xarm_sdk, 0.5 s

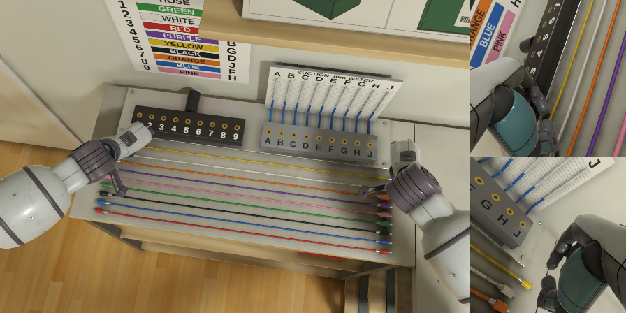R 872 -383 84, 0 -34 -94, 100 0 0, 3, tips 24 41 133, 27 75 135, 9 54 93. L 862 356 14, 22 29 -93, -82 57 -2, 2, tips 24 -41 133, 27 -72 134, 8 -54 93. Base. Camera 478 -9 1094, 34 6 -94, 16 -99 -1
right.set_servo_cartesian([872.3, -383.0, 84.1, 179.8, 20.0, 89.9])
right.set_gripper_position(21)
right.move_thumb(24.4, 41.5, 133.2)
right.move_index(26.8, 75.1, 134.8)
right.move_middle(8.7, 54.4, 93.0)
left.set_servo_cartesian([861.8, 355.7, 13.6, -178.8, 21.6, -124.2])
left.set_gripper_position(11)
left.move_thumb(24.4, -41.3, 133.5)
left.move_index(27.0, -72.3, 134.3)
left.move_middle(8.4, -54.3, 92.8)
base.move(0.0, 0.0, 0.0)

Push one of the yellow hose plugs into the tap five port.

right.set_servo_cartesian([874.2, -382.9, 82.9, 179.9, 20.0, 90.0])
right.set_gripper_position(22)
right.move_thumb(24.3, 41.4, 133.2)
right.move_index(26.8, 75.3, 134.9)
right.move_middle(8.6, 54.5, 92.7)
left.set_servo_cartesian([864.3, 357.3, 3.4, -179.7, 21.5, -124.1])
left.set_gripper_position(12)
left.move_thumb(24.4, -44.2, 133.5)
left.move_index(27.0, -73.7, 135.8)
left.move_middle(8.4, -54.4, 92.7)
base.move(0.3, 0.0, 0.0)
